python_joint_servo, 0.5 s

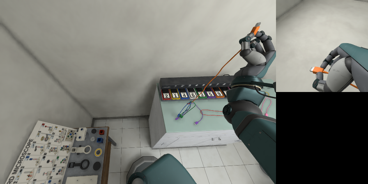R joints -41 -12 132 -56 111, 412 343 640, 10 84 53, 99 -13 0, 4, tips 19 34 107, 18 60 108, 7 45 63. Torso joints 863. Base. Head 60 55. Camera -24 236 784, 29 50 -82, 87 -50 0
arm.servo_j([-0.719, -0.207, 2.311, -0.973, 1.930])
arm.gripper.move(0.004)
arm.move_thumb(0.019, 0.034, 0.107)
arm.move_index(0.018, 0.060, 0.108)
arm.move_middle(0.007, 0.045, 0.063)
torso.move(0.863)
base.move(0.000, 0.000, 0.000)
head.move(1.049, 0.960)

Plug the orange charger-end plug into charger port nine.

arm.servo_j([-0.691, -0.092, 2.291, -1.069, 1.930])
arm.gripper.move(0.000)
arm.move_thumb(0.020, 0.054, 0.094)
arm.move_index(0.023, 0.040, 0.094)
arm.move_middle(0.007, 0.044, 0.064)
